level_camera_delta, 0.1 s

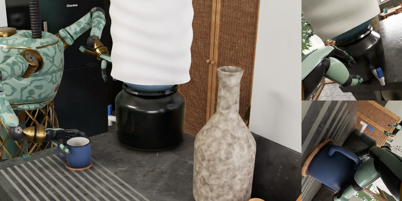R -247 661 1380, 91 31 -29, 31 -4 95, 81, tips 12 -16 101, 18 90 104, 4 90 105. L -165 543 1767, 2 87 -49, -86 26 44, 29, tips 13 -18 105, 17 -60 106, 4 -61 105. Camera 735, 0 34 94, 100 -1 0

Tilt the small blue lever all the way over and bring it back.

R500500500t501501500i500503498m500504498 L500500500500500500501t500500500i500500500m500500500
